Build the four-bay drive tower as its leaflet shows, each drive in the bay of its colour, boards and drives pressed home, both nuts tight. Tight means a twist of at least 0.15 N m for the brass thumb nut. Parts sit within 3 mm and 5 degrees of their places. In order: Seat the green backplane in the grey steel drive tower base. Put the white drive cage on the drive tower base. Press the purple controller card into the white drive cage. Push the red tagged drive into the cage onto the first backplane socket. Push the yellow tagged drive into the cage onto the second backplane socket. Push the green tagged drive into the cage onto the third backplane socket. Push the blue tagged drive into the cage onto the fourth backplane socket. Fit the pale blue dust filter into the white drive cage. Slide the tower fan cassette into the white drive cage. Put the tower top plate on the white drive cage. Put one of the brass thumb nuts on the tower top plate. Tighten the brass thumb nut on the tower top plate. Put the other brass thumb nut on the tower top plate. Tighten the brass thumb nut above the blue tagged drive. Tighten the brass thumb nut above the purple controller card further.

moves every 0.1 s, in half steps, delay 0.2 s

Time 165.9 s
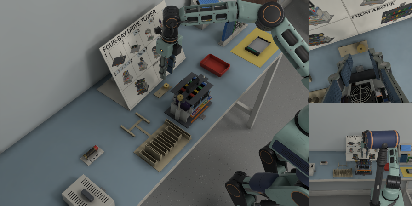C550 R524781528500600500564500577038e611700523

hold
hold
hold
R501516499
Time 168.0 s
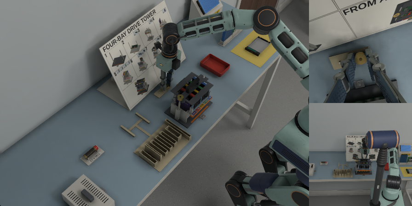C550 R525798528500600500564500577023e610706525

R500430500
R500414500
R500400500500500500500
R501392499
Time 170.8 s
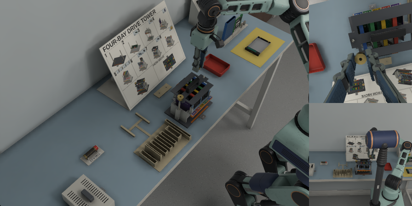C550 R555757517499600500448499415023e639701540

R520502492500434500500
R516508494500450500500
R510524496500468500500
R506536497500480500500
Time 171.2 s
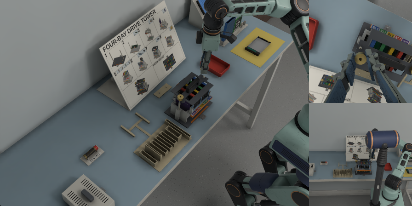C550 R560757515499600500501500400023e642706543

R503528500500490500500
hold
hold
hold
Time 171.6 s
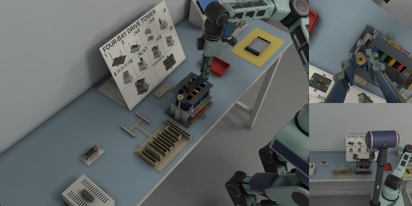C550 R562763515500600500515500401023e643710545

R501504499
R503508500
R503506500
hold
hold
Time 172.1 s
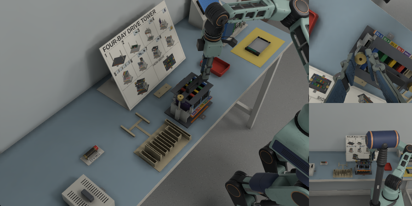C550 R562764515500600500515500401023e644710545

hold
R500502500
R499506501
R500508503
R500508500
R500508500
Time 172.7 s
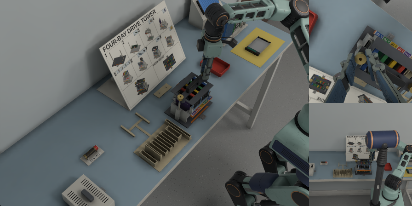C550 R562765515500600500515500401023e644711545

R500510500e498512504
hold
R499510501
hold
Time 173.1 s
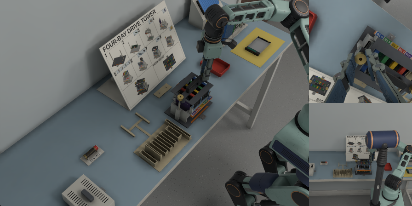C550 R562766515499600500515500401023e644712545

hold
R499508501500548500500
R499508501499594499500
R499508501499612499500e510470491
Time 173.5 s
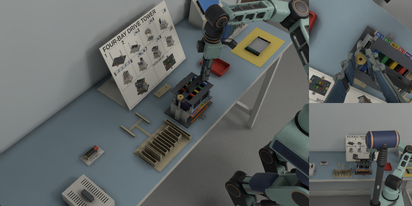C550 R562766515499600500511500401023e643712545

R500508503500612500500e509470489
R500508503500612500500e510466488
R500508503500614500500e508462485
R500508503500614500500e508460482
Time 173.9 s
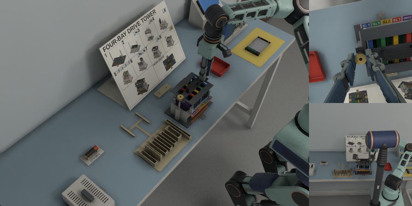C550 R562766515499600500434499425023e645705543

R500508503500616500500e508460479
R501506504500614500500e507460478
R501506504499614499500
R501506504500614497500
